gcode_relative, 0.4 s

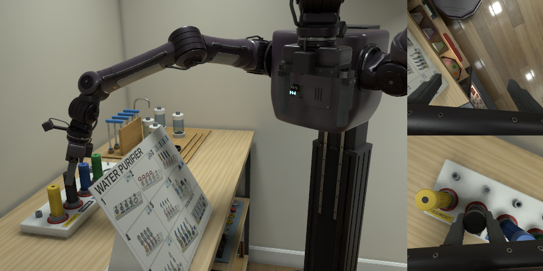R 666 -437 899, 28 -13 -95, -45 -90 0, 32. L 462 222 1178, 0 0 -100, 0 100 0, 110. Base. Camera 1057 584 1363, -64 -70 -32, -74 68 -2

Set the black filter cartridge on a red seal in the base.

T1 G91 G1 X0.2 Y-0.3 Z-6.6 A0.0 B0.0 C0.0 S0.3
